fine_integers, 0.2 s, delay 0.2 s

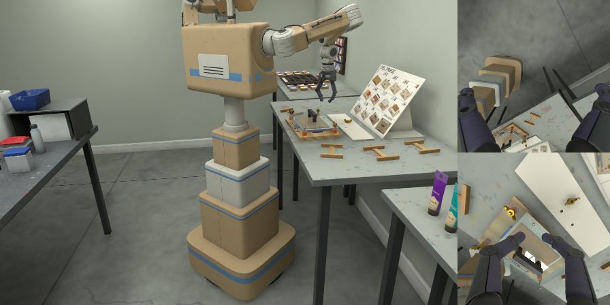R 380 -290 954, 0 0 -100, -2 -100 0, 28, tips 0 -23 146, 0 22 147. L 391 429 1130, 0 0 -100, 98 18 0, 126, tips 0 101 127, 0 -103 129. Base. Camera -1158 -1090 1412, 65 65 -40, 68 -73 -6
38011,-28979,95390,-31374,244,18,2760,0,-2263,14642,0,2158,14690,39062,42934,112965,-20080,-24159,38,12610,0,10107,12650,0,-10270,12868,0,0,0

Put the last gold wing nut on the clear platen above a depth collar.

42383,-37628,94342,-31257,3190,-31,2703,0,-2203,14596,0,2130,14694,39067,42853,112995,-20071,-24149,35,12610,0,10173,12587,0,-10259,12879,6,2,4
